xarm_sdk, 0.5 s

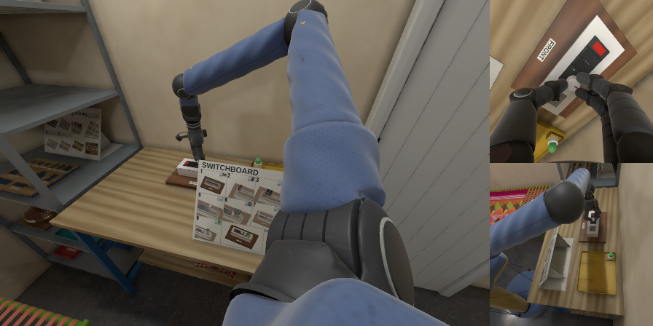R 696 -602 119, 4 -4 -100, 83 -56 6, 13, tips 0 -18 175, 15 18 177, -15 18 177. Head -58 36. Camera 103 -82 648, 43 -68 -59, -84 -54 0
arm.set_servo_cartesian([696.5, -601.6, 118.6, 176.8, 0.7, 55.8])
arm.set_gripper_position(72)
arm.move_thumb(0.0, -17.5, 175.3)
arm.move_index(15.2, 17.8, 177.2)
arm.move_middle(-15.2, 18.0, 177.1)
head.move(-57.5, 35.8)

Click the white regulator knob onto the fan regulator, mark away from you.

arm.set_servo_cartesian([696.9, -600.3, 110.2, 176.5, 1.2, 55.3])
arm.set_gripper_position(0)
arm.move_thumb(0.0, -1.4, 168.2)
arm.move_index(15.2, 2.1, 170.5)
arm.move_middle(-15.2, 5.4, 172.2)
head.move(-57.4, 35.8)
